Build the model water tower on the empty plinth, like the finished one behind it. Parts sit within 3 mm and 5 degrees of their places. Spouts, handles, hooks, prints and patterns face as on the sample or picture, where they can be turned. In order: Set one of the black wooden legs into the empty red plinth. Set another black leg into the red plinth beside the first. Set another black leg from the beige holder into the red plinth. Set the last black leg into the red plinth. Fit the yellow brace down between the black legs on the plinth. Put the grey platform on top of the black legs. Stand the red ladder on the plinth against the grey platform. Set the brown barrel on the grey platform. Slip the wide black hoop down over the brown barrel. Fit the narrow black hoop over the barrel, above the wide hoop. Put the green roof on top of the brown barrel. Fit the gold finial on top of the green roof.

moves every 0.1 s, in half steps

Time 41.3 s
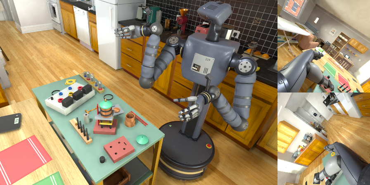C533 R475579525406515470474522594096t515488623i521606624m504606625r487607622l472604602e520645499 L552629419402521497499512599096t515512623i521394624m504394625r487393622l472396602e656680448

hold
B500500497
B500500489
B500500476
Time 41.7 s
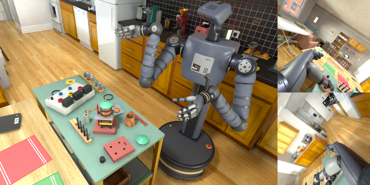C533 R475579528405515472476522594096t515488623i521606624m504606625r487607622l472604602e519645500 L550629420402521499501512599096t515512623i521394624m504394625r487393622l472396602e655680448

L498500502 B500500464
R498500504 B500500453
R500500504 B500500445
L498500502 B500500437
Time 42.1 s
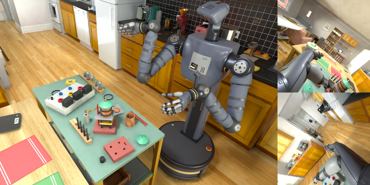C533 R475579550402515486490522597096t515488623i521606624m504606625r487607622l472604602e516645514 L534629432403521513516512598096t515512623i521394624m504394625r487393622l472396602e643680444

R502500502 B500500430
R500500502 B500500425
B500500422
R500500502 B500500420
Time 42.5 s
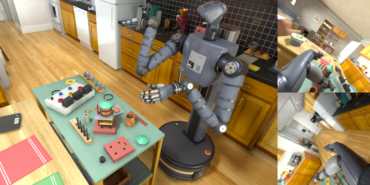C533 R482579582401515508512522597096t515488623i521606624m504606625r487607622l472604602e514645537 L513629455409522534537512592096t515512623i521394624m504394625r487393622l472396602e623680442

B500500420
B500500422
B500500427
B500500432
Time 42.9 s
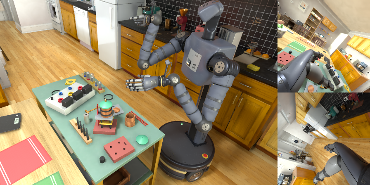C533 R497579612406515530533522592096t515488623i521606624m504606625r487607622l472604602e518645562 L499629481419522554557512581096t515512623i521394624m504394625r487393622l472396602e602680444

B500500440
B500500448
R500500498 B500500458
B500500469
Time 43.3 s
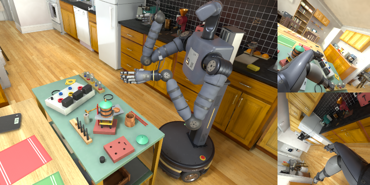C533 R510579630411515544546522586096t515488623i521606624m504606625r487607622l472604602e524645578 L492629500427522565568512572096t515512623i521394624m504394625r487393622l472396602e588680448

L502500498 B500500481
R498498496 L502500496
hold
hold
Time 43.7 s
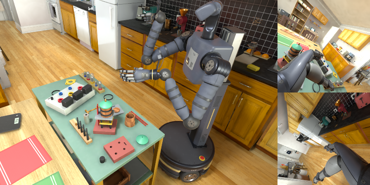C533 R512579632412515546548522585096t515488623i521606624m504606625r487607622l472604602e525645581 L492629502429521567570512571096t515512623i521394624m504394625r487393622l472396602e586680449

hold
L500498500
hold
hold
hold
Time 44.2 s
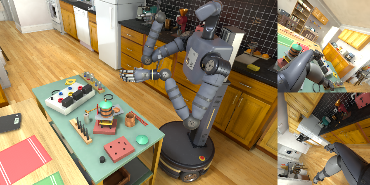C533 R512579632412515546548522585096t515488623i521606624m504606625r487607622l472604602e525645581 L492629502429521567570512571096t515512623i521394624m504394625r487393622l472396602e586680449

Lm500501500
Li498500500m500515500r500508501l500501501
Li496500500m500547485r500538496l502520507
Li495500500m501555465r502563471l505552498
Lm502541453r502553450l507562471
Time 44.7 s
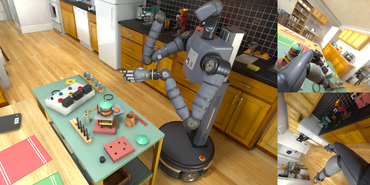C533 R512579632412515546548522585096t515488623i521606624m504606625r487607622l472604602e525645581 L492629502429521567570512571080t515512623i517394624m504440610r487435615l474421609e586680449

Li498500500m502517465r502525452l505540452
Lr501504474l502513464
Lm501501495l500500483
Lr500500498
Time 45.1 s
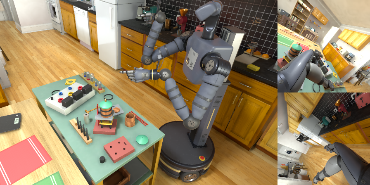C533 R512579632412515546548522585096t515488623i521606624m504606625r487607622l472604602e525645581 L492629502429521567570512571072t515512623i515395624m506456575r490460568l478462563e586680449

R498504500500498498500 L502500494t500492501i500508501m500500499r500500498l500499497
R494510500500494496500 L505500486498500498500t500488501i500511501
R488520501502488492500 L502502468496500496500t500487501i500512501
R480532503505480486500 L493504447494500492500t500487500i500513500
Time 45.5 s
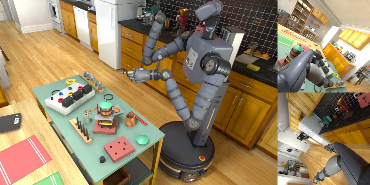C533 R510581632411517542545520587096t515488623i521606624m504606625r487607622l472604602e526647581 L492629499429523566570512571055t515501624i516406625m506456574r490460566l478461560e587679446

R472546504505472480500 L483506423493500488500t500487500i500514500l501500500
R462560506506466474500 L474508404489500485500t500487500i500512500e506452408
R458566505508460470500 L466508392489502485500t500488500i500513500e510440400
R456568505508458470500 L463508388489502485500t500490500i500512500e512436409
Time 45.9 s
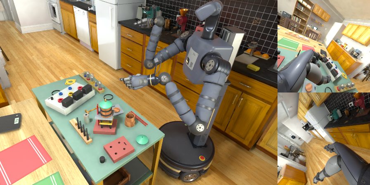C533 R502594632407532520524509597096t515488623i521606624m504606625r487607622l472604602e531655582 L488632479432535565571509569031t515485624i515422625m506456574r490460566l479461560e588669429

R456568505508458468500 L461508387489500485500t500491500i500510500e513436421
R453568507508456468500 L461510387489500483500t500492500i500504500e510436430
R453568507508456468500 L461510387489500483500t500499500i500503500
R454568505506458470500 L459510387487500483500t501489497i501514496m500500498r500500498l500500498
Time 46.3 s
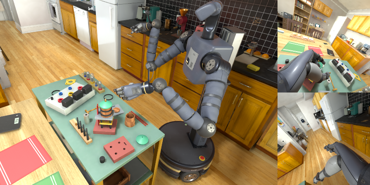C533 R493609632415552494493501600096t515488623i521606624m504606625r487607622l472604602e536661585 L480634455438548562573506568017t515476624i516431625m506457574r490460566l479461560e591656413

R456562505506464472500 L459510387487500485500t500497499i500503499m499500500r500500499l500500499
R462552504505468476500 L459512387489500485500t501488497i501510497m500500498r500500498l500500498
R472540502505476484500 L459516389489500485500t499503501i499493502m500500501r500500501l500500501
R482526503503486490500 L458522391489500483500t500499500i500500501r500500501
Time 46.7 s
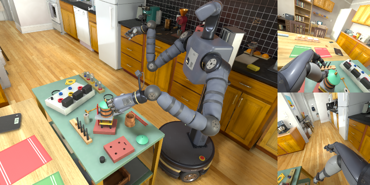C533 R485621632428566477470500595096t515488623i521606624m504606625r487607622l472604602e538663589 L471637431444559558574504567005t516468622i516440623m506457573r490460564l479461558e589645407

R490514501502492494500 L460532395489500485500t499506502i499493502
L460542399489500487500r500500501
L463552416491500489500
L470554438494498492500
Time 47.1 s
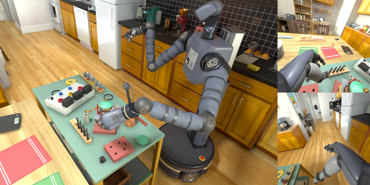C533 R484623632431568476466500594096t515488623i521606624m504606625r487607622l472604602e538664590 L464646409451568554575501567014t515474624i515433625m506457574r490460566l478461560e581641407

L478550461496498496500
L487536479
L494520492
L498508498
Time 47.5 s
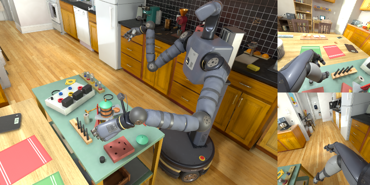C533 R484623632431568476467500594096t515488623i521606624m504606625r487607622l472604602e538664590 L460654404452570553574500567014t515474624i515433625m506457574r490460566l478461560e578642409

hold
L500500500500500498500
L500500500
hold
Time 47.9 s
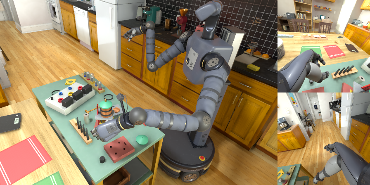C533 R484623632431568476467500594096t515488623i521606624m504606625r487607622l472604602e538664590 L460655403453571553574500567014t515474624i515433625m506457574r490460566l478461560e578642409

hold
L498506504
L491516510
L483532517
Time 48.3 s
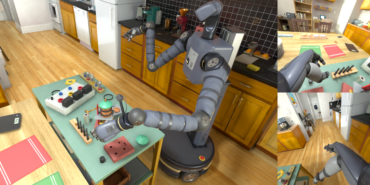C533 R484623632431568476467500594096t515488623i521606624m504606625r487607622l472604602e538664590 L459657405453571553574500567014t515474624i515433625m506457574r490460566l478461560e577643410

L473546522
L464562530
L460570536
L464564538
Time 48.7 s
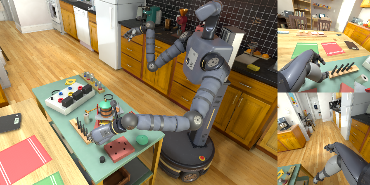C533 R484623632431568476467500594096t515488623i521606624m504606625r487607622l472604602e538664590 L451670411453570553574499567014t515474624i515433625m506457574r490460566l478461560e572647416

L470550532
L481534523
L487520513
L494508506
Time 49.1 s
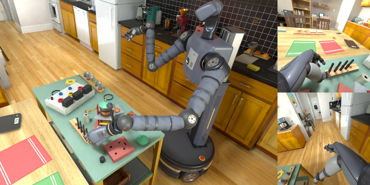C533 R484623632431568476467500594096t515488623i521606624m504606625r487607622l472604602e538664590 L447677416453571553574500567014t515474624i515433625m506457574r490460566l478461560e567650421

hold
hold
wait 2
L498508506
L493516512
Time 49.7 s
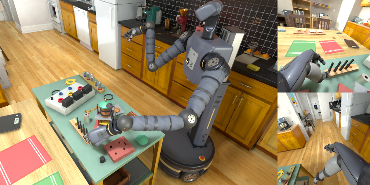C533 R484623632431568476467500594096t515488623i521606624m504606625r487607622l472604602e538664590 L447678416453571553574500567014t515474624i515433625m506457574r490460566l478461560e567650422

L487524517498500500500
L483528521
L485526519
L487518515
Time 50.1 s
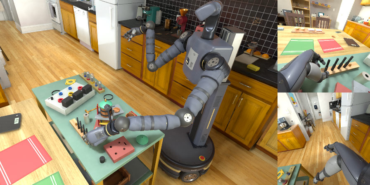C533 R484623632431568476467500594096t515488623i521606624m504606625r487607622l472604602e538664590 L444683420453571552574500567014t515474624i515433625m506457574r490460566l478461560e564651426

hold
L498502502
hold
Lt500494500i500504500
hold
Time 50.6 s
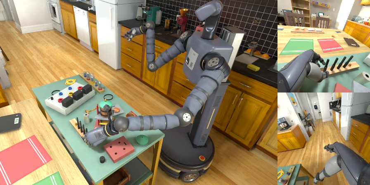C533 R484623632431568476467500594096t515488623i521606624m504606625r487607622l472604602e538664590 L443684421453571552574500567011t515471624i515435625m506457574r490460566l478461560e563651427

Lt500494500i500504500
Lt500495500i500505500
Lt500496500
Lt500496500i500505500
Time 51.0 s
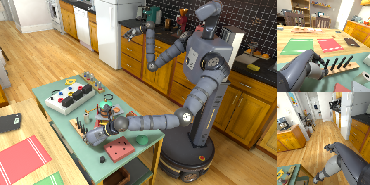C533 R484623632431568476467500594096t515488623i521606624m504606625r487607622l472604602e538664590 L443684421453571552574500567002t515465625i516440626m506457574r490460566l478461560e563651427

Lt500495500i500505500
Lt500499500i500501500
Lt500495498i501505498r500500499
Lt501490496i502510496m500500497r500500497l501500497
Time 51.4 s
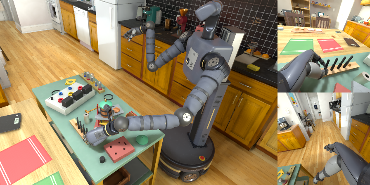C533 R484623632431568476467500594096t515488623i521606624m504606625r487607622l472604602e538664590 L443684421453571552574500567000t515464624i516442625m506456574r490460566l478461560e563651427

Lt501487495i502513495
Li502512496m500500497r500500497
Lm500500497r500500497l501500498
Lm500500497l501500498
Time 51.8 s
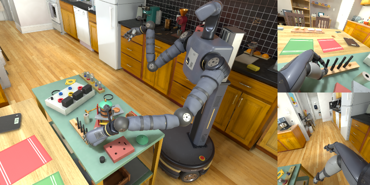C533 R484623632431568476467500594096t515488623i521606624m504606625r487607622l472604602e538664590 L443684421453571552574500567000t515463624i516442625m506456570r490460562l479461556e563651427

Lm500500497r500500497l500500498
Lm500500497r500500497l500500498
hold
L500494500t502488496m500500497r500499497l500499498
L500484500
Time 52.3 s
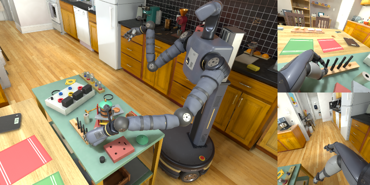C533 R484623632431568476467500594096t515488623i521606624m504606625r487607622l472604602e538664590 L443684421453571552574500567000t515463624i516442625m506456566r490460558l479460553e563651427

L504470498500498500500m500500497l500499498
L508456498e509488481
Re502502506 L523454491500496500500m500499498r499499499l500499499
L543464483500492500500
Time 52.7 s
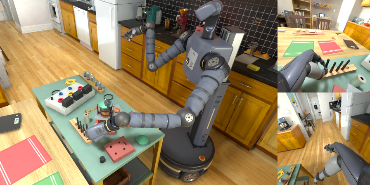C533 R484623632431568476467500594096t515488623i521606624m504606625r487607622l472604602e539664590 L445675420452571551573500568000t515463624i516442625m507456563r490459557l478459551e566650423

L570476472500486500500
L592476463500480500500r500498499
L601476460502480500500
L594480464502482500500
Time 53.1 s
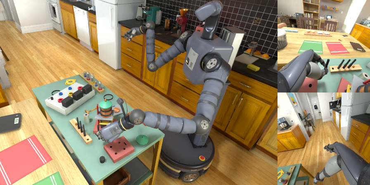C533 R484623632431568476467500594096t515488623i521606624m504606625r487607622l472604602e539664590 L463670413445571544563501577000t515463624i516442625m507455563r490457556l478459551e584652413

L576498472500484500500
L553522481500488500500
L531534488
L514532495
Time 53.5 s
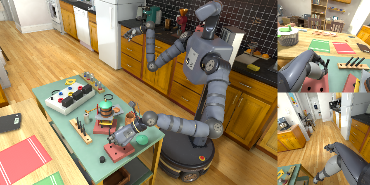C533 R484623632431568476467500594096t515488623i521606624m504606625r487607622l472604602e539664590 L475673408441571539556501583000t515463624i516442625m507455563r490457556l478459551e597654410

L504522498e506500500
L500512500500500498500e500498500
Le498498498
hold
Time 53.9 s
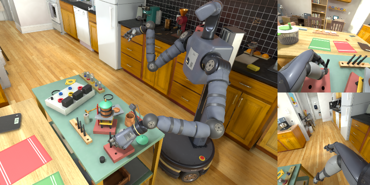C533 R484623632431568476467500594096t515488623i521606624m504606625r487607622l472604602e539664590 L475676408442571540556500583000t515463624i516442625m507455563r490457556l478459551e597654410

L500500500
hold
hold
L502506500500500502500
L502512500
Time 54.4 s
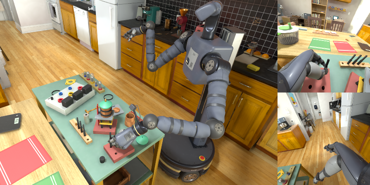C533 R484623632431568476467500594096t515488623i521606624m504606625r487607622l472604602e539664590 L475677408441571540556500583000t515463624i516442625m507455563r490457556l478459551e598654410

L502512502500500502500
L500508502
L500508500
L500508500
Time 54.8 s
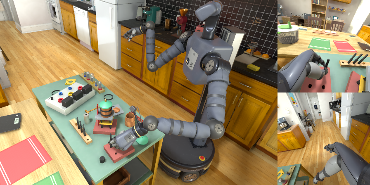C533 R484623632431568476467500594096t515488623i521606624m504606625r487607622l472604602e539664590 L475679408441570539556501583000t515463624i516442625m507455563r490457556l478459551e598655410

L500508500
L500506500
L500504500
hold
L500502500
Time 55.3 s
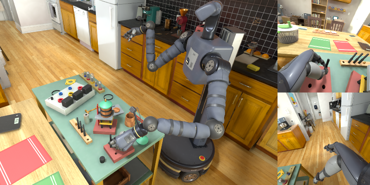C533 R484623632431568476467500594096t515488623i521606624m504606625r487607622l472604602e539664590 L475680408441570539556501583000t515463624i516442625m507455563r490457556l478459551e598655411

hold
hold
L500504500
L500508500
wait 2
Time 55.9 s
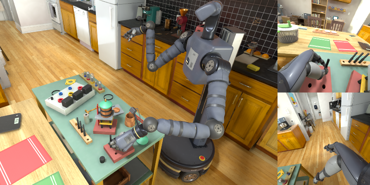C533 R484623632431568476467500594096t515488623i521606624m504606625r487607622l472604602e539664590 L475681408441570539556501583000t516463624i516442625m507455563r490457556l478459551e598656411

hold
hold
L500502500
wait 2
Lt501494498i501506498
Lt499500500i500501500
Lt500502500i500499500
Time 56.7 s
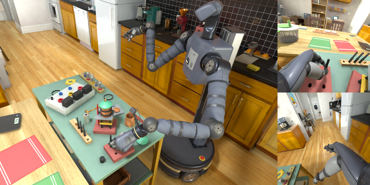C533 R484623632431568476467500594096t515488623i521606624m504606625r487607622l472604602e539664590 L475681408441570539556501583001t515464624i516441626m507455563r490457556l478459551e598656411

Lt500502500i500497500
Lt500503500i499496500
Lt500507500i499493500m500500502r500501502l500501501
Lt500507500i499494500m500503504r500503503l501503503
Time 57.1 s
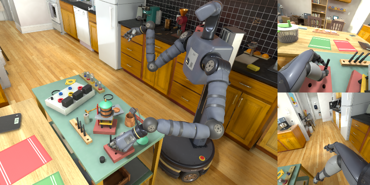C533 R484623632431568476467500594096t515488623i521606624m504606625r487607622l472604602e539664590 L475681408441570539556501583009t515470624i515436626m507455564r490458557l478459552e598656411

Lm500500505r500502506l501502505
Lm500502506r500501504
Lm500500507
Lr500500502l500500502
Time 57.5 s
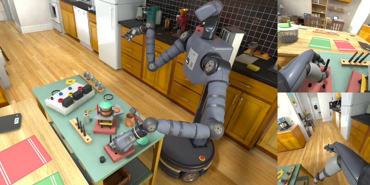C533 R484623632431568476467500594096t515488623i521606624m504606625r487607622l472604602e539664590 L475681408441570539556501583013t515473624i515433626m507457572r490460562l479461556e598656411

hold
Lm500499502r500500502l500500502
Lr500500502
Lr500500502l501500502
L500494500r500500502
L502482500
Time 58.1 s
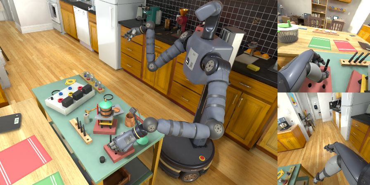C533 R484623632431568476467500594096t515488623i521606624m504606625r487607622l472604602e539664590 L475681408441570539556501583013t515473624i515433626m507456574r490460565l479461559e598656411

L500466502498500500500r500500501
L498450504496502498500
L493446512487506491500
L487458523471512480500
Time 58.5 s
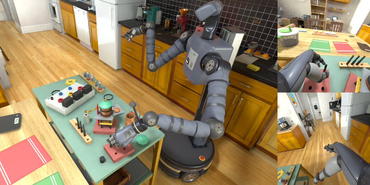C533 R484623632431568476467500594096t515488623i521606624m504606625r487607622l472604602e539664590 L475672409444574537558503582013t515473624i515433626m507456574r490460566l479461560e596652409

L482474531462518474500
L480488533460520472500
L484504529465516476500
L489518521475510482500
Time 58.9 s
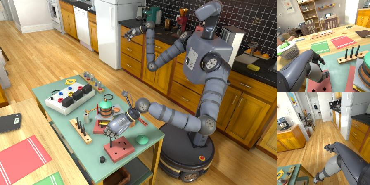C533 R484623632431568476467500594096t515488623i521606624m504606625r487607622l472604602e539664590 L472670415463591521569512571013t515473624i515433626m507456574r490460566l479461560e585648410

L493528512487506491500
L498528504494504498500
L500526500
L500522500500500500500
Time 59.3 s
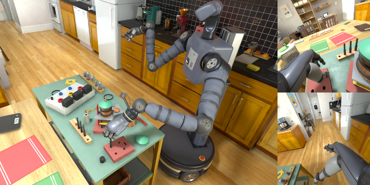C533 R484623632431568476467500594096t515488623i521606624m504606625r487607622l472604602e539664590 L471675416468593515572513568013t515473624i515433626m507456574r490460566l479461560e583649411

L500522500t500502500i500499500
L500522500m499500500
L500518500
hold
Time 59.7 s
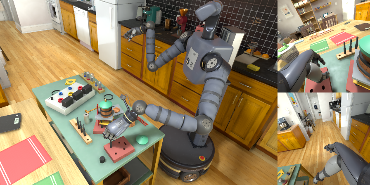C533 R484623632431568476467500594096t515488623i521606624m504606625r487607622l472604602e539664590 L471677416467593515572514568015t515475624i515432626m506456573r490459565l479461560e583650412

Lm500500501r500501501
hold
Lm500501502
L500518500
L500520498
L500522498
Lr499500501
Lm501500502
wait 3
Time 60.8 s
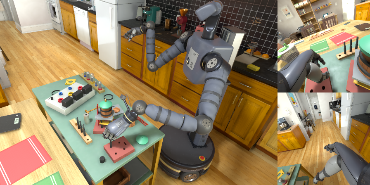C533 R484623632431568476467500594096t515488623i521606624m504606625r487607622l472604602e539664590 L471677416467593514572515568015t515475624i515432626m507457575r490460566l479461560e583650412

Lr500499502
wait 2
L500514500e502496496
L502504500m500500501
L506480496
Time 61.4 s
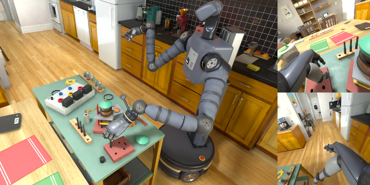C533 R484623632431568476467500594096t515488623i521606624m504606625r487607622l472604602e539664590 L471677416468594515572514568016t515475624i515432626m507457575r490460567l479461560e583649411

L512454493
L519434489m499500499r500500499
L523432489
L519446491m500500499
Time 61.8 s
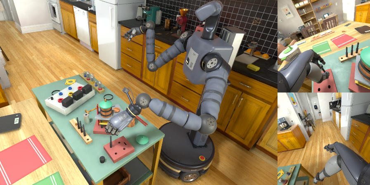C533 R484623632431568476467500594096t515488623i521606624m504606625r487607622l472604602e539664590 L475664414468593515572513569016t515475624i515432626m506457575r490460567l479461560e585645408

L510464495
L504484498
L502494498
hold
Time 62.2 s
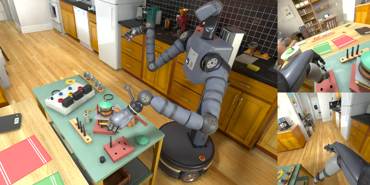C533 R484623632431568476467500594096t515488623i521606624m504606625r487607622l472604602e539664590 L476661413468593516572513569016t515475624i515432626m506457574r490460566l479461560e586643406

hold
L500500500
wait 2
L500490500
L500474500
L500450500
